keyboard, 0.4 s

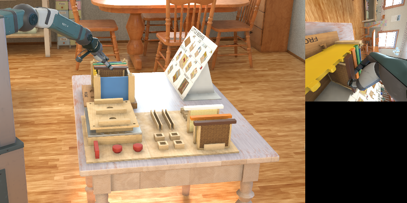R -183 646 2061, 65 75 11, -21 5 98, 12, tips 15 27 125, 15 63 125, 6 45 62. Base. Camera 804, 1 37 93, 100 -2 0

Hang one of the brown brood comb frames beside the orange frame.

> d1 r43 s8 i1 e1 z2 index 0 -2 0 middle 0 -1 5
